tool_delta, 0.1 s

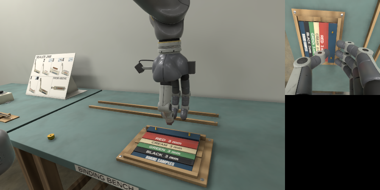R 69 209 439, 1 100 -1, 44 0 90, 16, tips 0 -20 176, 30 19 178, 0 18 178, -30 19 178. Base. Camera 302, -3 31 95, 100 8 0

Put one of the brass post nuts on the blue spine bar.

R500500487500500500501t500500500i500500500m500500500r500500500
